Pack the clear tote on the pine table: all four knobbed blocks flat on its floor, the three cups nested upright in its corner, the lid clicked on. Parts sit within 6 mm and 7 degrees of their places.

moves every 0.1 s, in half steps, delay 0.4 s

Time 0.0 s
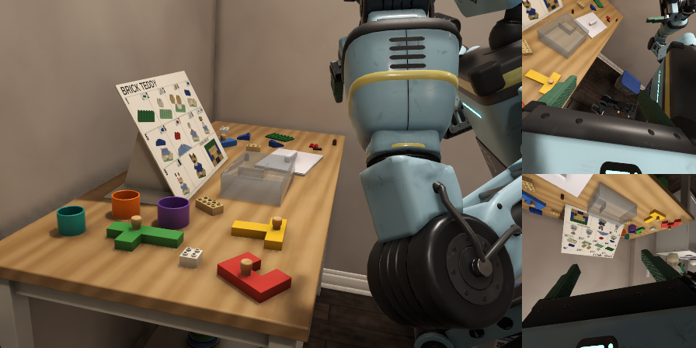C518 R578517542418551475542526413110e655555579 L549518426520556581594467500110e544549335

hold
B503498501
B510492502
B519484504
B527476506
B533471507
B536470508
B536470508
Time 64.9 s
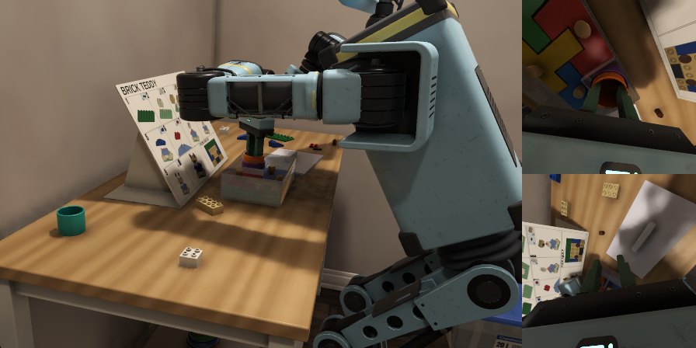C518 R523557572456590509586539534029e588527629 L503586537500600500449500586029e474532465

L500510500
hold
L500502500
L500500500
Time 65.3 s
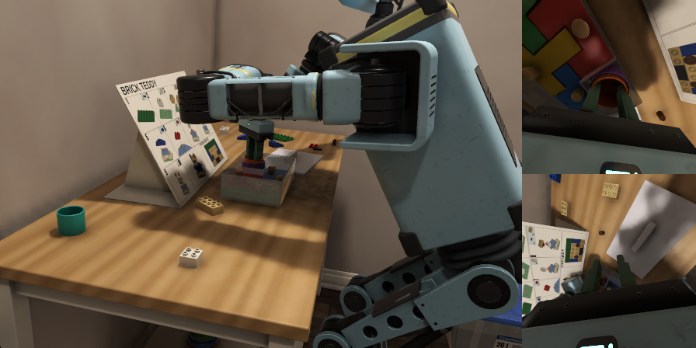C518 R523557572456590509586539534029e588527629 L503589537500600500449500586029e474534465

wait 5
L500500500500500500490
L498500501500500500490
L498500501500500500490
L500500500
hold
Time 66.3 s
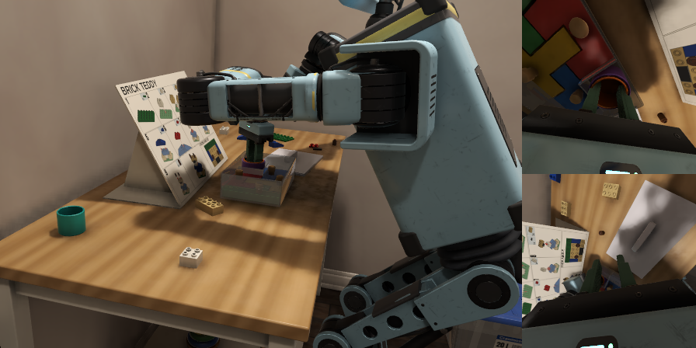C518 R523557572456590509586539534029e588527629 L503590537500600500449500586029e474534465

hold
L500474500
L497446495
L485440465500498500500
L470454430500498500488
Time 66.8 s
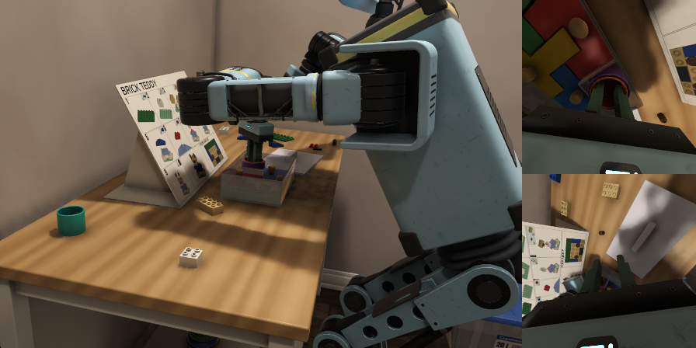C518 R523557572456590509586539534029e588527629 L502590537500600500449500586019e474534465

L457474403500496500500
L450492389500494500500
L449500382500494500500
L449502382499494498500e502494368
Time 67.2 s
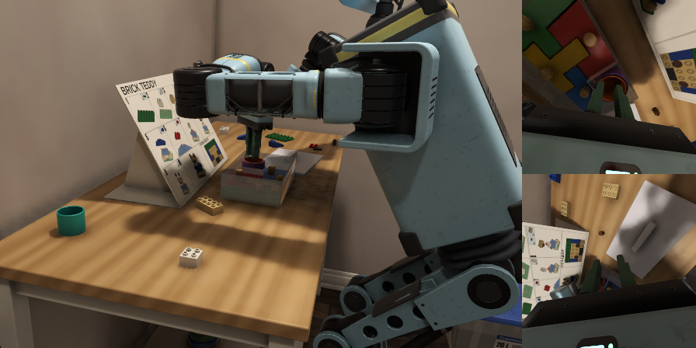C518 R523557573456589509586539534029e588527629 L501581534500600500448500586019e473530462

L447504383497494499500
L444504385498492501500
L440504387500492500500
L435500389500492500500
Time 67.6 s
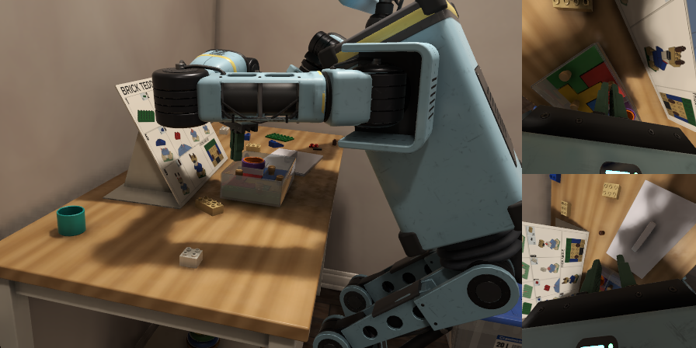C518 R523557572456589509586539534029e588527629 L491578511499600501445498584005e469529436

L428500395497492499500
L420502401497492499500e545490418
L411502410500492500500e540490436
L403500416499492503500e531494454
